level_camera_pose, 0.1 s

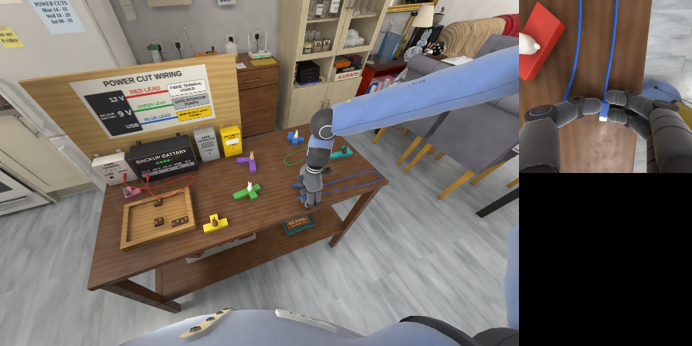R 188 680 459, 0 100 0, 28 0 -96, 6, tips 0 -17 158, 15 9 159, -15 14 160. Base. Head 2 48. Camera 682, 0 75 66, 100 0 0
R547670365500600500528500404006t500500500i500500500m500500500 B500500500 E500500

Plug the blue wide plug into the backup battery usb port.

R547669365501600500528500404000t500514491i500490493m500487493
